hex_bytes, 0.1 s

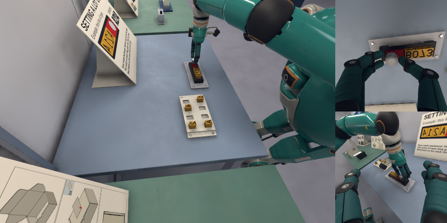R 221 264 778, -55 23 -80, -77 23 60, 126, tips 0 -75 146, 12 74 147, -12 74 147. L 129 429 677, 1 100 1, -6 1 -100, 29, tips 0 24 145, 12 -22 147, -12 -23 147. Base. Camera 495, 0 77 64, 100 0 0

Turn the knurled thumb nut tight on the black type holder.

8008008008008008000008008008008008008008008008008048077FF800800800D5880081D800800800800800800800800800800
